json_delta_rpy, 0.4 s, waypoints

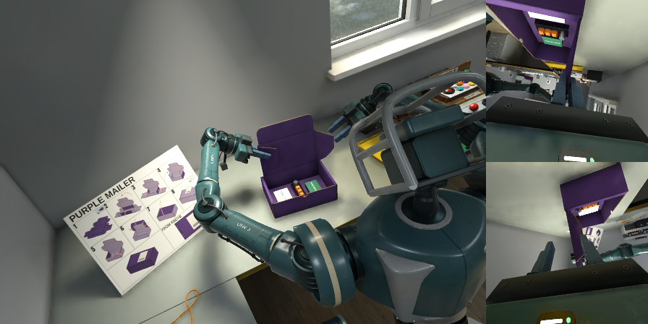R 571 -59 972, 9 81 -58, -99 10 0, 50. L 572 198 971, -7 -82 -57, 100 -9 1, 7. Base. Camera -367 358 1698, 79 -6 -61, -22 -96 -19

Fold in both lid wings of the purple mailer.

{"right": {"position": {"x": -4.9, "y": 6.7, "z": 0.0}, "rotation": {"roll": 0.0, "pitch": 0.0, "yaw": 2.0}, "grip": 0.51}, "left": {"position": {"x": -1.7, "y": -3.7, "z": -0.1}, "rotation": {"roll": -0.4, "pitch": 0.2, "yaw": -0.2}, "grip": 0.04}, "base": {"forward": 0.3, "left": 0.3, "turn_left": 0.0}}
